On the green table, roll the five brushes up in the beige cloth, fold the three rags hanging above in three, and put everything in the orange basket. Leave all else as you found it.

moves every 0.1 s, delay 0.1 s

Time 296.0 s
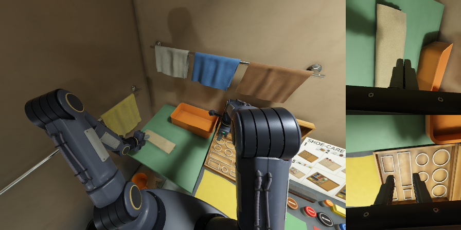C545 R567647347499600500550500587031e541549284 L457667363540560569530420552001e421556308 E515545

R454507499 L492497504489502507500
R452509499500501500503e473506498 L491498504488501507521
R459510499e475507499 L493499504489501506500
R464510498500501500500 L495500503491501506500
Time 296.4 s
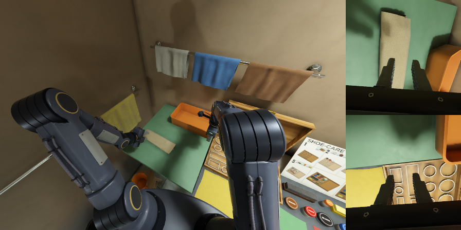C545 R550649347500600500551500586031e533550283 L454667365536572559537431562028e422552302 E515545

R468508498 L494500503492501505503
R473507498500501501500 L496499504494501504500
R478507498 L495499504495500504500e508497503
R481506498 L498501501495500503500e519494508
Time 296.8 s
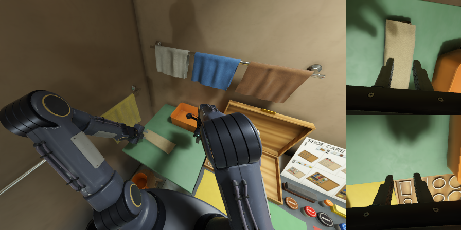C545 R536653347500600500552500585034e525552282 L452667367531581550543442569031e420552300 E515545

R481506498 L497501501494500503500
R478507498501501500500 L497501501493501504500
R472510498e481509499 L496502503491501506500
R466514497e478512499 L494504503488500507500
